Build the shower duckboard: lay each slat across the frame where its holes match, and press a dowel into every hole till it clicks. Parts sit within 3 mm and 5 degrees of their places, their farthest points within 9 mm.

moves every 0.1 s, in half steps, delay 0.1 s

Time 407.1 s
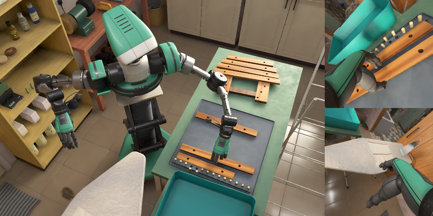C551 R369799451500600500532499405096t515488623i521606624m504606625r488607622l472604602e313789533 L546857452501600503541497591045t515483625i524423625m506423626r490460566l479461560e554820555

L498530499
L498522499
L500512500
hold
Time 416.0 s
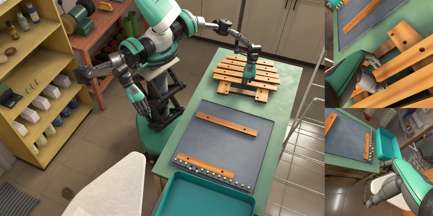C551 R449799496501600500567499425096t515488623i521606624m504606625r488607622l472604602e365789549 L607855589507597522531477592045t515483624i523423625m506423625r490460565l479461559e579813675

L506500506500498500500m501500500
L505498504
L501488502
L499480498498500501500m500501500
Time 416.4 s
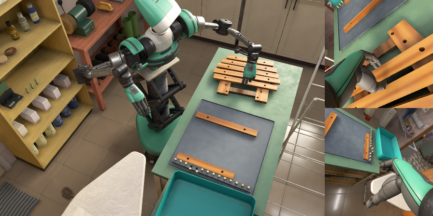C551 R448799495501600500567499425096t515488623i521606624m504606625r488607622l472604602e365789549 L607855590507597522530477593046t515483624i523423625m507422625r490460565l479461559e579813676

L498474496490502503500
L499476498482502505500r500500501
L500482500475502509500
L500488500475502509500
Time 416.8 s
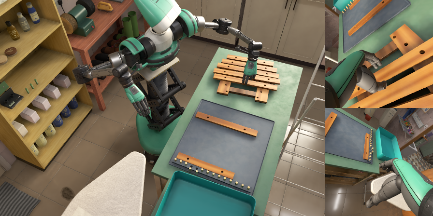C551 R449799495501600500567500425096t515488623i521606624m504606625r488607622l472604602e365789549 L607850589505599513531486594045t515483624i523423625m507423625r490460566l479461559e579812679

L500492500481502508500
L500494500487500505500
L500496500
hold
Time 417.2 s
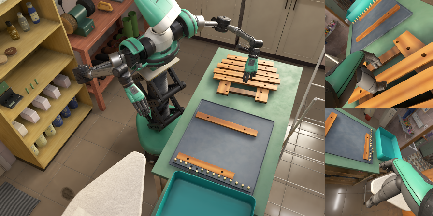C551 R449799496501600500567499425096t515488623i521606624m504606625r488607622l472604602e365789549 L607849589500600500532500595045t515483624i523423625m507423625r490460566l479461559e577811682

hold
L500500500
L497500495
L490500482500502500500
L481500465
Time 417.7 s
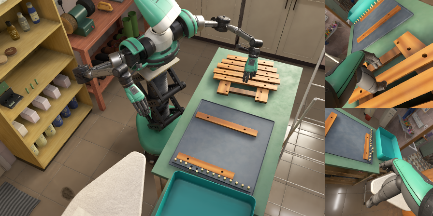C551 R449799496501600500567499425096t515488623i521606624m504606625r488607622l472604602e365789549 L607849588500600500532500595045t515483624i523423625m507423625r490460566l479461559e578812681

L471500443500502500500
L462500425500504500500e511520444
L456498415500504500500e509522432
L453498409500504500500e505524425
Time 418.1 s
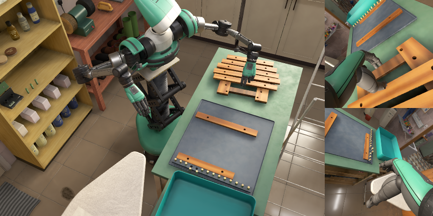C551 R449799496501600500567499425096t515488623i521606624m504606625r488607622l472604602e365789549 L600849575500600501535499594045t515483624i523423625m507423625r490460566l479461559e579817670

L451498406
L451500406500504500500
L451498406497504499500
L450498407497504499500
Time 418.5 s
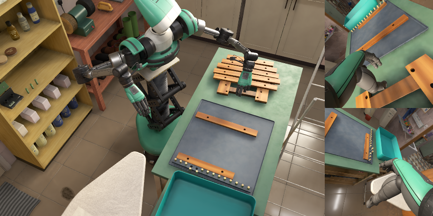C551 R449799496501600500567499425096t515488623i521606624m504606625r488607622l472604602e365789549 L590849555500600501537499593045t515483624i523423625m507423625r490460566l479461559e579820652

L451498409500504500500
L452498408500504500500
L451500406497504499500
L451500406497504499500
